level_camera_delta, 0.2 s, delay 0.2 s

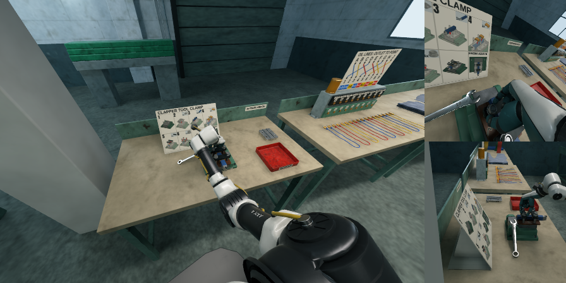R 2 575 618, -16 98 10, 54 0 84, 15, tips 15 26 125, 15 68 126, 7 43 74, -10 40 66, -21 40 59. Base. Camera 1568, 0 65 76, 100 0 0

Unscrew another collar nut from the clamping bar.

R498500499505568503500t500500500i500500500m500500500r500500500l500499501 B500500500
